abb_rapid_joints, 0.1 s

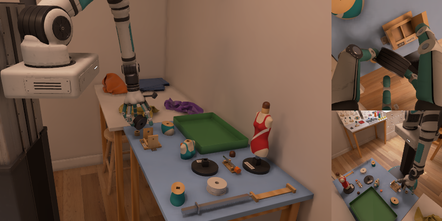R joints -62 54 111 -27 19 -119, 298 377 96, 12 -11 -99, -89 -46 -5, 64, tips 0 -41 147, 89 -29 145, 26 36 146, -21 28 145, -90 -29 145. Torso joints 833. Base. Camera 370 -829 615, 5 93 -36, 100 -4 2
MoveAbsJ [-62.4,54.1,110.9,-27.3,19.2,-118.6], vmax, fine, tool0;
g_MoveTo 64.2;
Set_thumb [0.0,-40.5,146.6];
Set_index [88.8,-29.0,145.4];
Set_middle [25.6,36.4,146.4];
Set_ring [-20.8,28.5,145.0];
Set_little [-89.6,-28.9,145.1];
Set_torso [833.4];
Set_base [0.0,0.0,0.0];

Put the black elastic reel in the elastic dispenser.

MoveAbsJ [-61.6,51.0,111.4,-28.9,23.8,-109.9], vmax, fine, tool0;
g_MoveTo 48.8;
Set_thumb [0.0,-34.1,144.9];
Set_index [88.7,-29.1,145.4];
Set_middle [21.8,27.0,143.9];
Set_ring [-20.7,28.2,144.9];
Set_little [-89.5,-29.0,145.2];
Set_base [0.0,0.1,0.0];
